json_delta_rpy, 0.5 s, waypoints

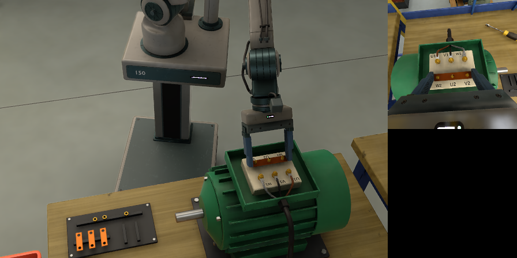R 628 334 284, 54 17 -82, 31 -95 1, 87. Camera 1323 197 1128, -67 -4 -74, -9 100 3

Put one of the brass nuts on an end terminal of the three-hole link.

{"arm": {"position": {"x": -0.1, "y": 0.2, "z": -0.6}, "rotation": {"roll": 0.0, "pitch": 0.0, "yaw": -0.5}, "grip": 0.91}}
